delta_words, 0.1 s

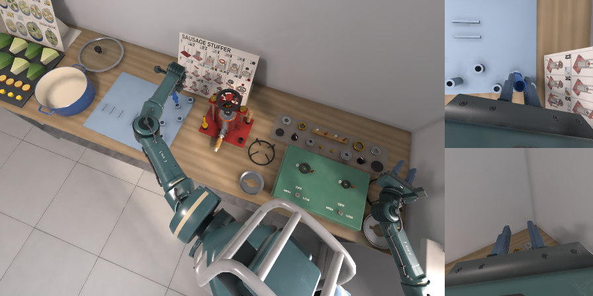R 677 749 214, 65 10 75, 75 0 -66, 35. L -233 922 658, -27 94 21, 60 -1 80, 20. Base. Camera 1081, 2 93 36, 100 -2 0

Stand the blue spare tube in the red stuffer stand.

R right 0 L left 1 up 55 near 1 tipaway 0 close 20
